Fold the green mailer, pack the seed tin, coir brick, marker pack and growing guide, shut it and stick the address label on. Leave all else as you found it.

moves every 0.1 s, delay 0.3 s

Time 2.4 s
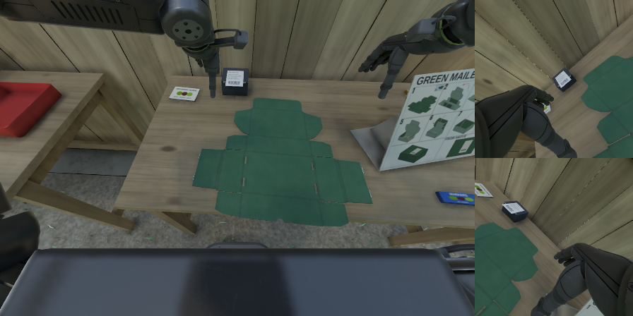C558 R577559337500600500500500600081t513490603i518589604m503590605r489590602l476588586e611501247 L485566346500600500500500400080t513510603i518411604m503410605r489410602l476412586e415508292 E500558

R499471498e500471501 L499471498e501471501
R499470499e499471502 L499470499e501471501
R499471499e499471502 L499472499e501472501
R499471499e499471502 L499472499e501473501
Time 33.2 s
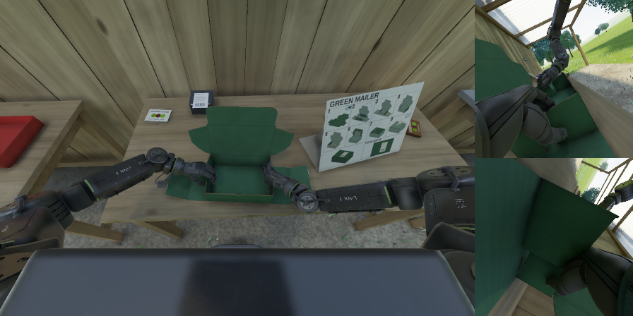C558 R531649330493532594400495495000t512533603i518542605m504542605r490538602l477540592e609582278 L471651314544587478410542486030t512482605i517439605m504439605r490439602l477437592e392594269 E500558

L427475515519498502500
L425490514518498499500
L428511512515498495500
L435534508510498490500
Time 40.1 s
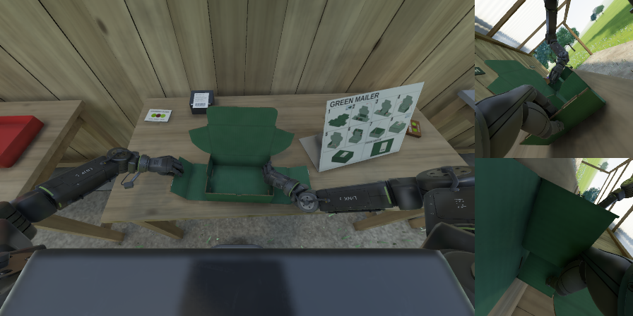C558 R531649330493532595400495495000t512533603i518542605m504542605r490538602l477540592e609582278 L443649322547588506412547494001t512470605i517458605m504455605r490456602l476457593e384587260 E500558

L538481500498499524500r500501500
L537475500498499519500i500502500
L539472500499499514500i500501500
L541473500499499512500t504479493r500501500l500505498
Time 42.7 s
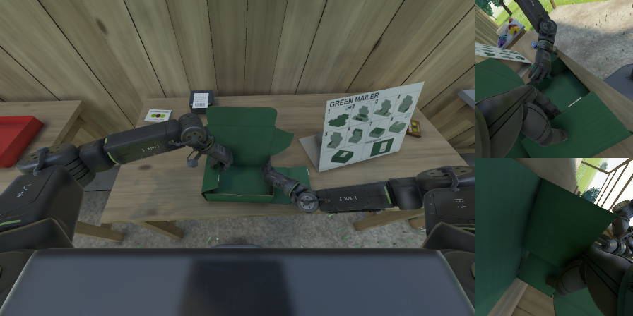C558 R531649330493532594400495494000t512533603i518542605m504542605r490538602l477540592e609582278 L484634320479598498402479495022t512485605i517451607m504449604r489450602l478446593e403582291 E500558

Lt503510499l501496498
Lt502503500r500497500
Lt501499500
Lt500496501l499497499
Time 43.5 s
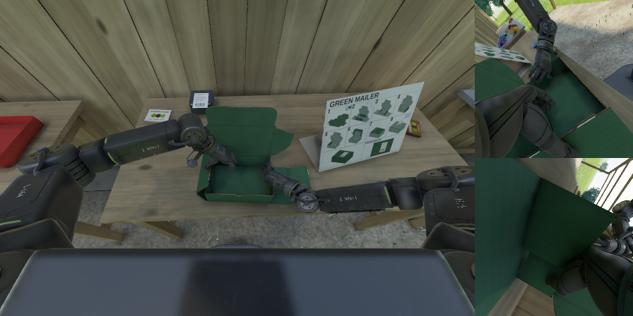C558 R531649330493532594400495494000t512533603i518542605m504542605r490538602l477540592e609582278 L484634320479598498402479495075t514511602i517422605m504423605r489422602l478424591e403582291 E500558

L440481507503500471500
L437491504503499468500
L437498503504498466500
L438503502504498465500t500498500
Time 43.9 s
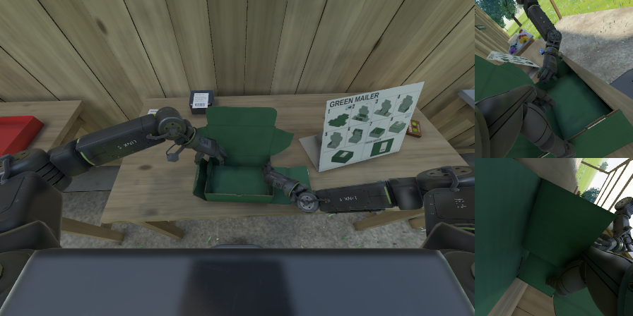C558 R531649329493532594400495494000t512533603i518542605m504542605r490538602l477540592e608582278 L474626323493600499400493495068t513504604i517422605m504423605r489422602l477421590e392578283 E500558

L443512502505497465500t500497500
L452523502505497465500
L463536501504496464500
L473548500504496464500
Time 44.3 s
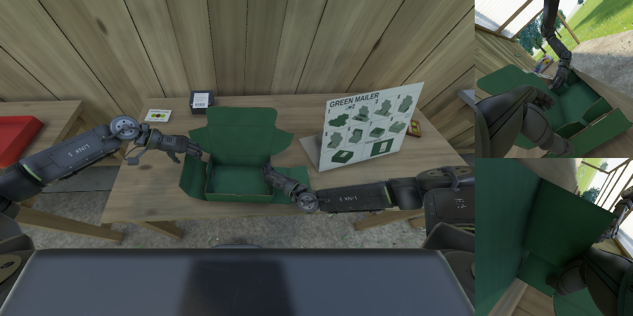C558 R531649330493532594400495494000t512533603i518542605m504542605r490538602l477540592e609582278 L458624324525597502403525495067t513502604i517422605m504423605r489422602l477421590e380576264 E500558

L483546499503496470500
L491532498502497481500
L497516498501498491500
hold
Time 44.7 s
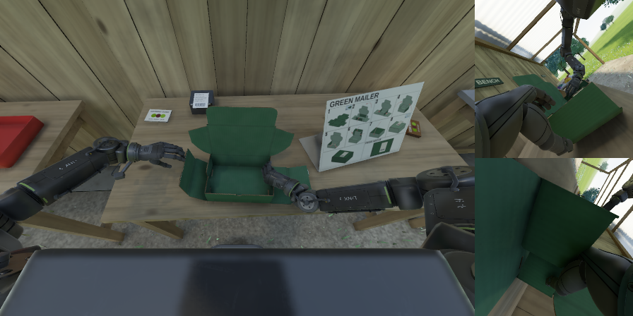C558 R531649330493532594400495494000t512533603i518542605m504542605r490538602l477540592e609582278 L444631325560580507420560494064t513499604i517422605m504423605r489422602l477421590e382585258 E500558

hold
hold
L514502499
L527503499
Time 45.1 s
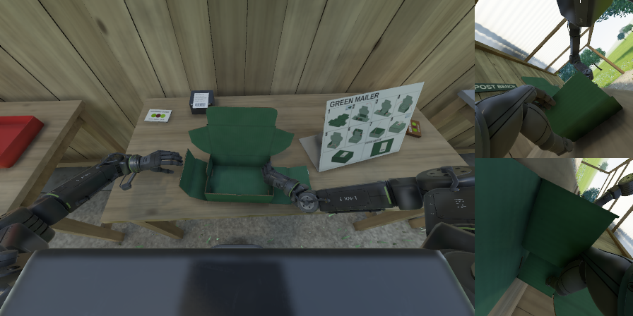C558 R531649330493532594400495494000t512533603i518542605m504542605r490538602l477540592e609582278 L441640325576564511436576493064t513499604i517422605m504423605r489422602l477421590e387593258 E500558

L538505498
L541506498
L542508498
L541509499500500501500
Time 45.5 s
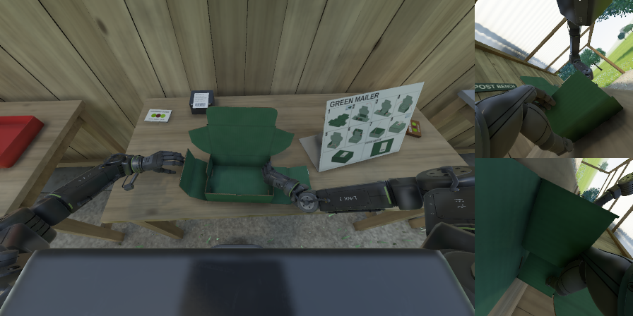C558 R531649330493532594400495494000t512533603i518542605m504542605r490538602l477540592e609582278 L443641325576564511436576493064t513499604i517422605m504423605r489422602l477421590e388594258 E500558

L540507499500501506500
L537503499499501513500i501501500
L535498499498502521500
L533496498498503528500
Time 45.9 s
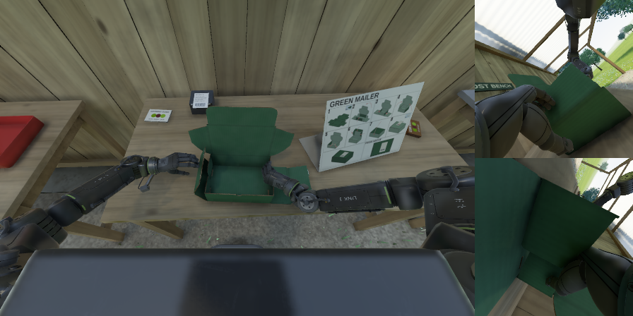C558 R531649330493532594400495494000t512533603i518542605m504542605r490538602l477540592e609582278 L457643324576565511436576493064t513499604i517422605m504423605r489422602l477421590e391598259 E500558

L530496499497503532500
L528498499497503533500
L524501500497502533500
L521504500497502533500i499500500
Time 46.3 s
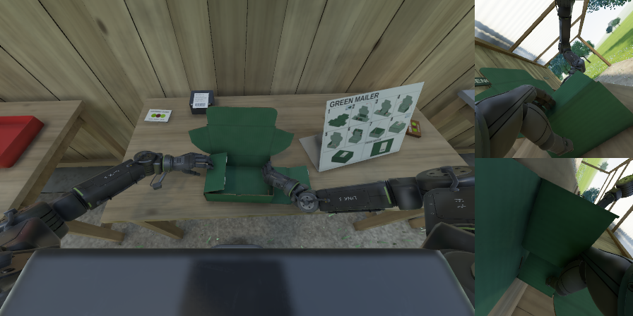C558 R531649330493532594400495494000t512533603i518542605m504542605r490538602l477540592e609582278 L467644324565575508425566493064t513499604i518422605m503422605r489422602l477421590e390595264 E500558

L515507501497501534500
L511509501497500532500e522472544
L505507501498500524500
L502504501
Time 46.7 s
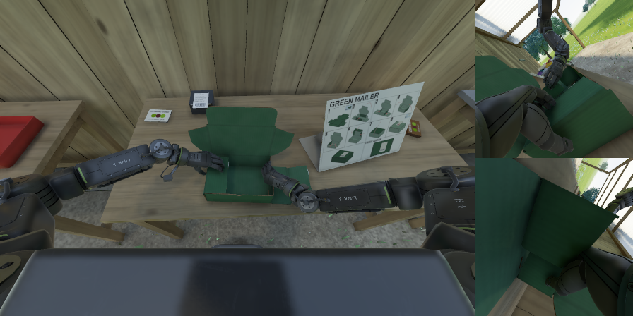C558 R531649330493532594400495495000t512533603i518542605m504542605r490538602l477540592e609582278 L476645323530595503405530495064t513499604i518423605m503422605r489422602l477421590e391584276 E500558

hold
hold
Lm499500501
hold
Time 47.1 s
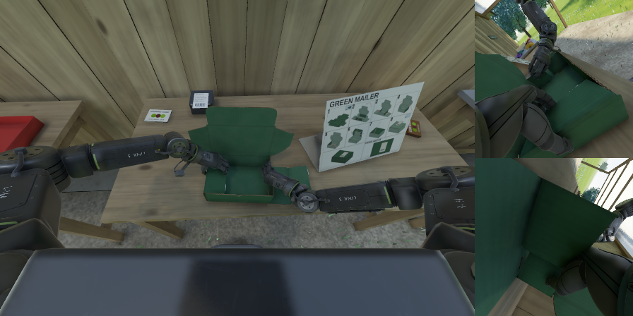C558 R531649330493532594400495494000t512533603i518542605m504542605r490538602l477540592e608582278 L478647323501600500400501495064t513499604i517423605m504422605r489422602l477421590e396577287 E500558

L498502496504501501500t500493500i500506500m500506500r500505500l500505502
L496506490511505501500t500488500i500512500m500512500r500511500l500511502
L494510487514507501500t500491500i500512500r500512500l500512501
L494513489511506500500t500501500i500505500m500511500r500505500l500504500
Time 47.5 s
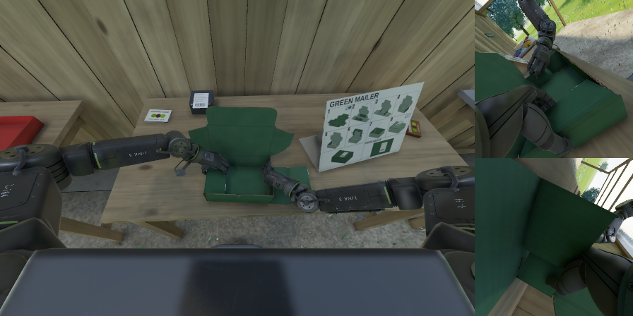C558 R531649330493532594400495494000t512533603i518542605m504542605r490538602l477540592e609582278 L478647323500600500400500495064t513499604i517423605m503422606r489422602l477421590e396577288 E500558

L495516494t502492500m500498499r500502500l500500499
L495518498t501493500m500496499
R500506500498499500500 L495518499t501490500i500504500m500499500r500504500l500504500
R500505501494499500500 L495517500m500503500
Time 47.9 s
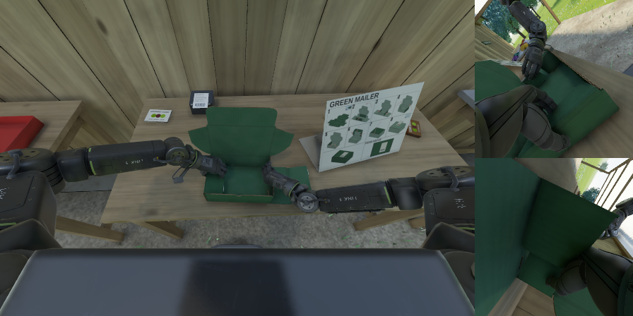C558 R531649330493532594400495494000t512533603i518542605m504542605r490538602l477540592e609582278 L476650321500599512400500501047t512493604i517433605m503432606r489433602l477432592e394577285 E500558

R500503502491499500500 L496516500t500495500i500506500r500504500l500504500
R500502503488500500500 L497514500t500493499i500506499m500504499r500504500l500504500
R500502503489500500500 L498510500t500493499i500506499m500504500r500504500l500504500
Lt500492499i501506500m500504500
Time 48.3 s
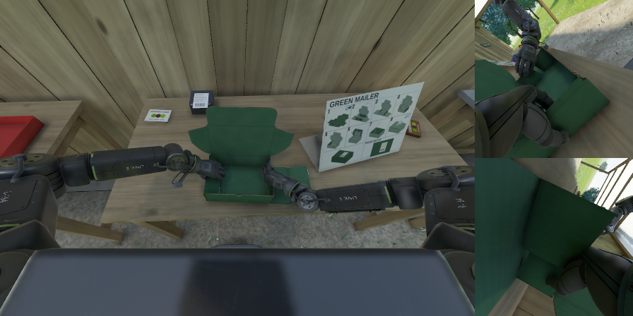C558 R531649330493533594400495494000t512533603i518542605m504542605r490538602l477540592e609581278 L475655320500599514400500502042t513487604i517434605m503430605r489435602l477433592e394580284 E500558

Lt500491499i501506500m500504500l500503500
Lt501490498i500506499m500504499r500502499
L500503500t501488498i500508499m500504500r500502499l500503500
Lt501489498i500507499
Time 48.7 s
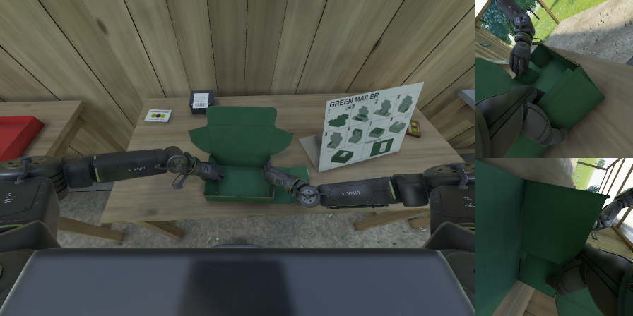C558 R531649330493543590400494495000t512533603i518542605m504542605r490538602l477540592e610579279 L474658321501599514400500502032t513482604i517438605m503436605r489440602l477438592e395581284 E500558

Lt500493499i500504500m500501500
Lt500495500i500503500r500500501
Lt500493499i500505499
L499503500t502482495i500510497m500503499r500502500
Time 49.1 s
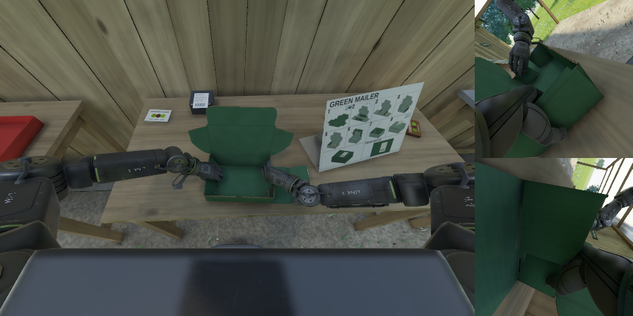C558 R531649330493544590400494495000t512533603i518542605m504542605r490538602l477540592e610579279 L474659321500599514400500502028t513481604i517441605m503440605r489441601l477441592e395581283 E500558

L498503500t502480494i500511497r500503499
L497503500500499500500t502478494i500512498m500505499r500503499l500502500
L498502500500499499500t502479494i499512497m500505499
L497500499500500494500t502480494i499513497m501505499r500503500l500502500
L497499499499500489500t502479493i499514496m501506499l500503500
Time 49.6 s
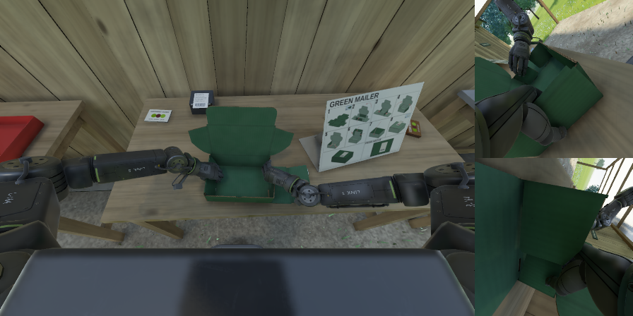C558 R531649330493543590400494495000t512533603i518542605m504542605r490538602l477540592e610579279 L474659321500599514400500502024t513479604i518442605m503441604r489442602l477442592e395581283 E500558

L496499500499500484500t503478492i500515495m500507498r500504499
L495499500500500483500t503478492i500516495m500507498r501505499
L495499501500500486500t503477491i500517494m500508497l500502500
L495499501t503477491i499517494r501505499
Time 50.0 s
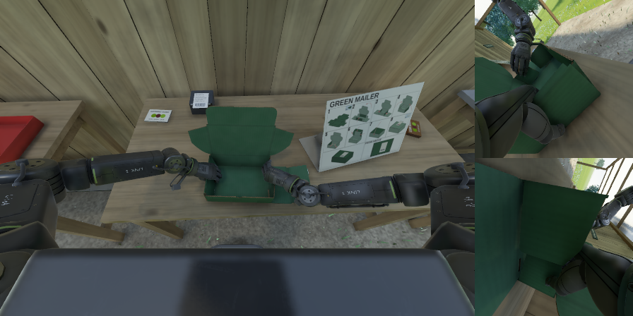C558 R531649330493543590400494495000t512533603i518542605m504542605r490538602l477540592e610579278 L473659320505599513400505501019t513475603i517443605m504443604r489443602l477444592e393581281 E500558

L495500500t504475489
L496501500501500499500t504474489r500505499l500503499
L498501499501500505500
L499502499501500511500t504473488i500516494m500506498r500505498
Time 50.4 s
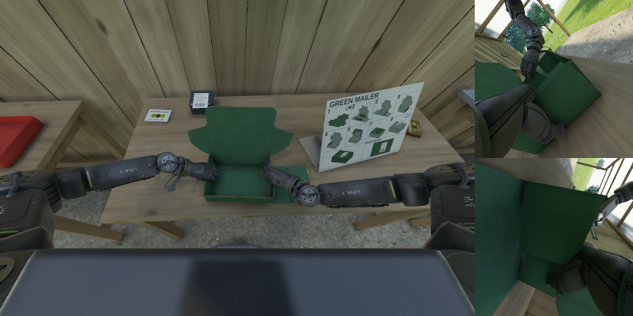C558 R531649330493544590400494495000t512533603i518542605m504542605r490539602l477540592e610579278 L472659320519597513402519501015t513474603i518447605m503446604r490445602l477445592e391584276 E500558

L499501499t505471486i500518493m500508497r500506498e503487514
Lt505472486i500518493m500509497l501503500
R501504500498500500500 L500500499501499500500t505472485i499518492
L500500499t505471485i498518492m501508498r500504499
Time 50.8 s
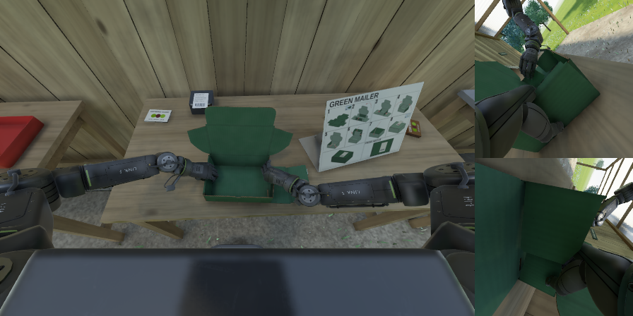C558 R531649330493544590400494495000t512533603i518542605m504542605r490539602l477540592e610579279 L471659321514598513401514502010t513470603i517448604m503447604r490447602l477446591e391583278 E500558

Lt505470483i497518491m501508497r500504499l500503499
Lt505469482i495518491r500504499
Lt505468481i494518491r501505499
Lt505467480i497519490m500508496r501505498l501502500
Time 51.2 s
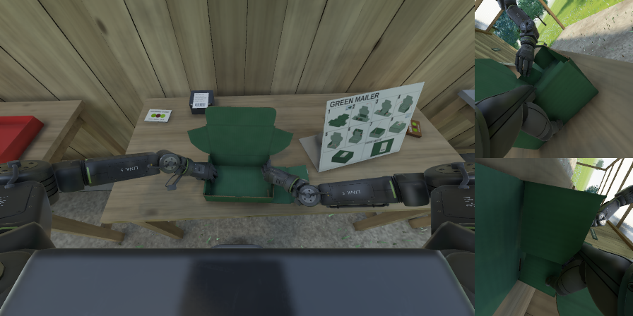C558 R531649330492544590400494495000t512533603i518542605m504542605r490539602l477540592e610579278 L470659321509599514400509501004t513468603i521453604m503451603r490450601l478449592e392580280 E500558

L500500499504500499500t505470483i498517492m500507497
L499501498511498498500t505475488i499514494m500505498r500504498
L498501497517497498500t504479490i499512495m500504498r500503499
L498501496521496497500t503481492i499511495
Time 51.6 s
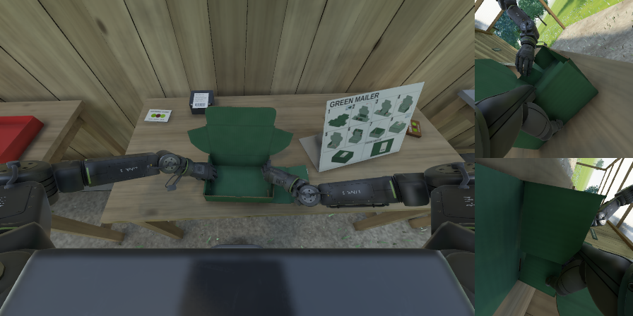C558 R531649330492544590400494495000t512533603i518542605m504542605r490539602l477540592e610579278 L470659320509599514400509501003t513468603i518453604m504451604r490451602l477449591e391580280 E500558

L498502496520497497500t502483493i499510496m500503498
L497505496516498497500t502485494i500508497
L497508496512499497500t501485494i500507497m500502499
L497512497509500498500t500483493r500501500l499501500
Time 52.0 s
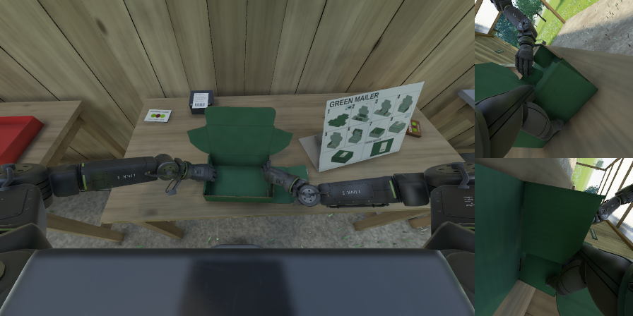C558 R530649330492544590400494494000t512533603i518542605m504542605r490539602l477540592e609579278 L470659321509596527400509499004t514469603i517453604m504451604r490450602l478449592e389580277 E500558

L497515497508500498500t500483494
L496517497509501499500t500483494
L496518497t500484494i499505498m500501500r500502499
hold
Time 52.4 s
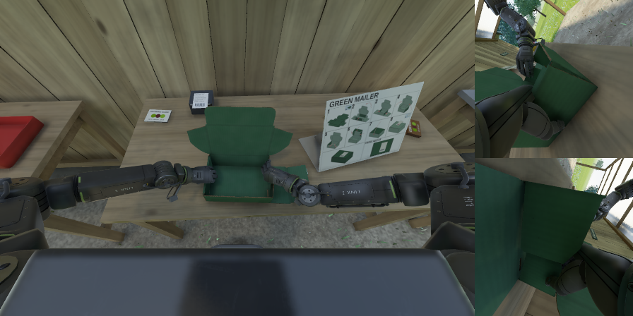C558 R530649330492544590400494494000t512533603i518542605m504542605r490539602l477540592e609579279 L470658321509592538401511498005t515470604i518454604m504451604r490450602l478449592e388584272 E500558

L495517497507501498500
R499500500500500500500 L499500500500500500500
Rt506538472 L499500500
hold
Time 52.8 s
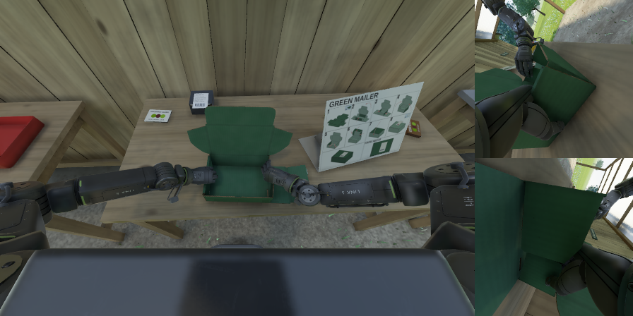C558 R530649330492544590400494494000t512533603i518542605m504542605r490539602l477540592e609579279 L470659321508591540401510498005t514471604i517454604m504451604r489451602l477449592e388586271 E500558

hold
hold
R501503500498500500500 L499501499504500499500t501490497i500504499r500501500
R501505501497500499500 L499500499505500499500t500498500i500501500m500501500l500501500
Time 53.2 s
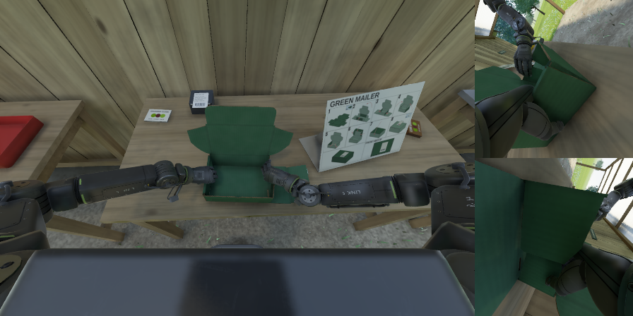C558 R531648330492543590400494494000t512534603i518542605m504542605r490539602l477540592e610578278 L471658320507593537400509497005t513470604i517453604m504451604r489450602l477449592e388585271 E500558

L498500499506500499500t500501500i500499500m500499500r500499500l500499500
R501505501 L498500498506501499500t500501500i500498500m500498500r500498500l500498500
L498500498506501499500t500501500i500498500m500497500r500497500l500497500
L498498498505501500500t500502500i500497500m500497500r500497500l500497500
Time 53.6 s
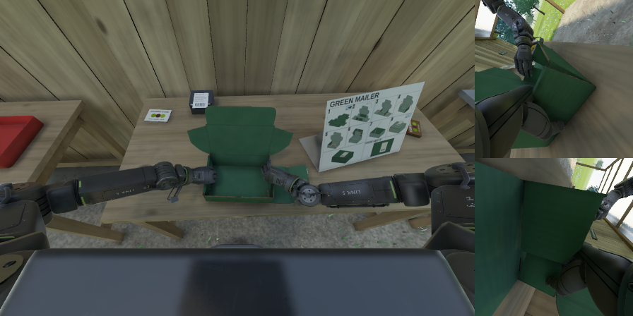C558 R531649330492544590400494494000t512534603i518542605m504542605r490539602l477540592e610578278 L471659320507592539400509497006t513470604i517453604m504451604r489450602l477449592e388586270 E500558

L499491499503500502500t499507500i500493500m500493500r500493500l500492500e497503491
L500481500500500504500t499513500i500487500m500488500r500490500l500487500e497498496
L501467501495500505500t500514500i500485500m500486500r500487500l500488500
L501454502491501505500t500511500l500491499
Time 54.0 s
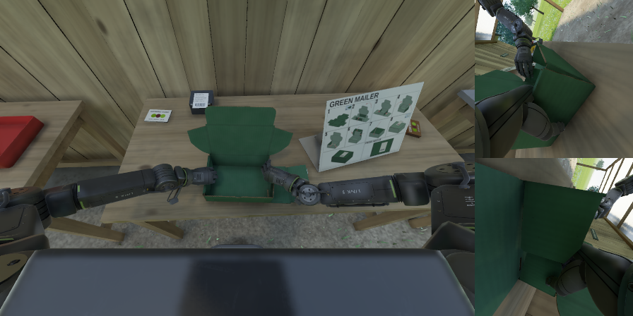C558 R531649330492544589400494494000t512534603i518542606m504542605r490539602l477540592e610578279 L470658320508590543400509498011t513473604i517450605m504448605r489447602l477446592e387587268 E500558

L501446502489501504500i501494500
Rt505538474m501487493 L503445502488500502500
L513454501485494496500
L525467501483489491500e508496517
